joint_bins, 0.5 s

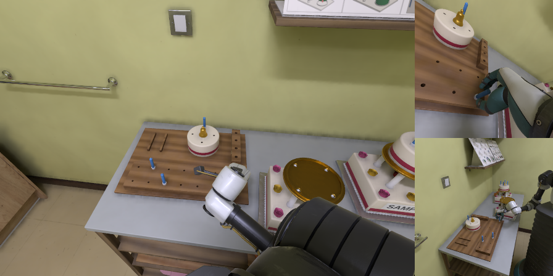R joints -18 20 120 -20 -86 71, 310 -402 72, 4 -6 -100, 45 -89 7, 26, tips 15 27 124, 23 68 125, 6 68 125, -10 41 66, -21 39 60. Torso joints 451. Base. Head -41 44. Camera 51 -58 717, 54 -47 -69, -66 -76 0

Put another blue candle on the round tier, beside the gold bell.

128 128 128 128 128 128 32 128 134 128 128 122 128 128 122 128 128 128 128 128 128 128 128 128 128 128 128 128
